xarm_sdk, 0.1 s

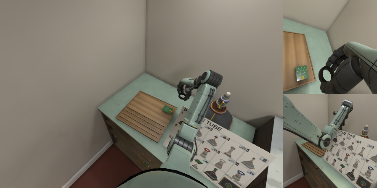R 727 31 222, 1 1 -100, 79 61 1, 45, tips 20 22 148, 31 86 150, 8 86 149, -13 52 67. Base. Camera 103 35 819, 62 30 -72, 43 -90 0
arm.set_servo_cartesian([727.0, 30.5, 221.8, 179.5, 0.0, 127.9])
arm.set_gripper_position(328)
arm.move_thumb(19.8, 22.4, 148.5)
arm.move_index(31.1, 86.1, 149.7)
arm.move_middle(8.5, 85.9, 149.5)
arm.move_ring(-13.4, 52.2, 67.1)
base.move(0.0, 0.0, 0.0)

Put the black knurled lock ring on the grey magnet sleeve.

arm.set_servo_cartesian([738.8, -12.2, 250.1, 179.5, 0.0, 130.9])
arm.set_gripper_position(220)
arm.move_thumb(20.3, 39.0, 145.6)
arm.move_index(30.0, 77.2, 147.8)
arm.move_middle(8.2, 79.6, 148.1)
arm.move_ring(-13.4, 52.3, 67.1)
base.move(-0.1, 0.0, 0.0)
